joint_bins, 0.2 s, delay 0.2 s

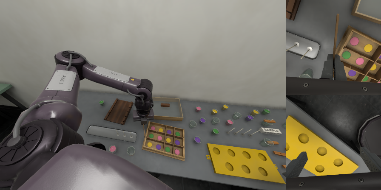R joints 97 74 -109 97 -78 0 43, 439 -424 1015, 0 0 -100, -93 36 0, 110. L joints 94 52 -113 120 -72 -11 15, 388 209 987, 4 3 -100, 63 -78 0, 2. Torso joints 854. Base. Head 32 46. Camera 123 42 1565, 58 37 -73, 54 -84 0

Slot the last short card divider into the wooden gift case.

128 128 128 128 128 128 128 255 122 104 130 118 131 126 116 0 128 128 128 128 128 128
